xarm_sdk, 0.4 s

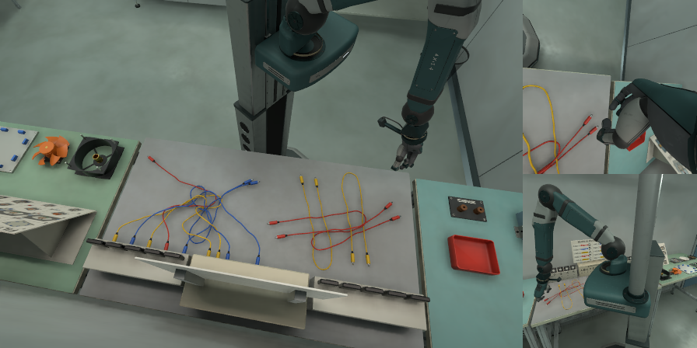R 507 22 139, 25 -56 -79, 29 82 -50, 11, tips 17 28 106, 18 66 108, 6 43 74. Base. Camera 490 -578 943, -33 30 -90, 70 72 -1
arm.set_servo_cartesian([507.5, 22.2, 139.3, -147.8, 21.4, 173.6])
arm.set_gripper_position(100)
arm.move_thumb(17.1, 28.2, 106.4)
arm.move_index(17.6, 65.6, 107.6)
arm.move_middle(6.4, 43.4, 74.2)
base.move(0.0, 0.0, 0.0)

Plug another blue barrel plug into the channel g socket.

arm.set_servo_cartesian([489.9, -100.9, 133.8, -144.8, 22.4, 166.8])
arm.set_gripper_position(102)
arm.move_thumb(17.2, 28.7, 106.8)
arm.move_index(17.6, 65.6, 107.5)
arm.move_middle(6.4, 43.5, 74.4)
base.move(-0.1, 0.0, 0.0)
